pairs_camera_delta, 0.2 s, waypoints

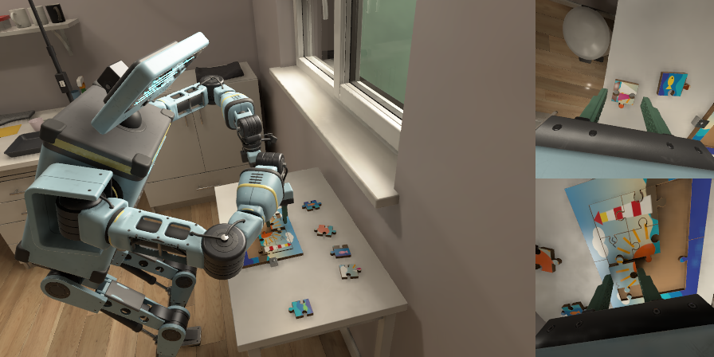R 27 133 1103, 10 83 56, -98 19 -11, 43. L -43 -7 1330, 10 84 53, 22 50 -84, 59. Base. Camera 743, -9 -84 -54

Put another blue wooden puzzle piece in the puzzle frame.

R: position x=+0 y=+3 z=+2 grip=-7 | base forward=+0 left=+0 turn_left=+0.0
